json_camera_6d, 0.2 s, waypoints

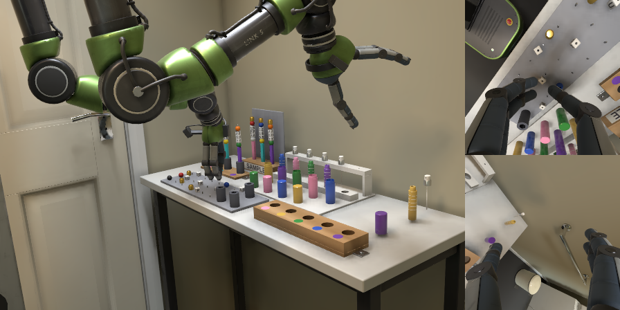R 274 -124 923, 81 45 38, 55 -80 -25, 126, tips 0 -75 146, 12 74 147, -12 74 147. L -43 49 1314, 6 97 23, 32 -24 92, 16, tips 0 17 146, 12 -16 147, -12 -16 147. Base. Camera 416, -7 -97 -24
{"right": {"position": [0.274, -0.124, 0.923], "rotation": [-0.190, -0.406, 0.894, 0.552, -0.797, -0.245], "gripper": 0.126, "thumb": [0.000, -0.075, 0.146], "index": [0.012, 0.074, 0.147], "middle": [-0.012, 0.074, 0.147]}, "left": {"position": [-0.043, 0.049, 1.314], "rotation": [-0.946, -0.018, 0.325, 0.319, -0.241, 0.917], "gripper": 0.016, "thumb": [0.000, 0.017, 0.146], "index": [0.012, -0.016, 0.147], "middle": [-0.012, -0.016, 0.147]}, "base": [0.000, 0.000, 0.000]}

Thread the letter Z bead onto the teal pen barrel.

{"right": {"position": [0.274, -0.125, 0.924], "rotation": [-0.190, -0.406, 0.894, 0.551, -0.797, -0.245], "gripper": 0.126, "thumb": [0.000, -0.075, 0.146], "index": [0.012, 0.074, 0.147], "middle": [-0.012, 0.074, 0.147]}, "left": {"position": [-0.040, 0.075, 1.323], "rotation": [-0.942, -0.020, 0.335, 0.330, -0.240, 0.913], "gripper": 0.013, "thumb": [0.000, 0.015, 0.145], "index": [0.012, -0.015, 0.147], "middle": [-0.012, -0.015, 0.147]}, "base": [0.000, 0.000, 0.000]}
